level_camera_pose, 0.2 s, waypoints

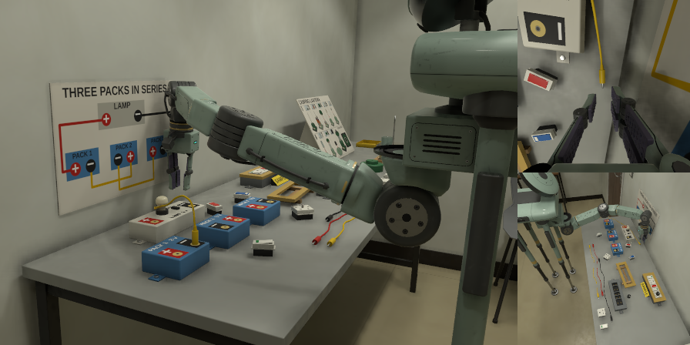R -211 316 1307, -4 100 8, -94 -6 34, 25. Base. Camera 388, 0 21 98, 100 -2 0
R447579577496600508406494534025 B500500500

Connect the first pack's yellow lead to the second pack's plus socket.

R446580574496600508406494534025
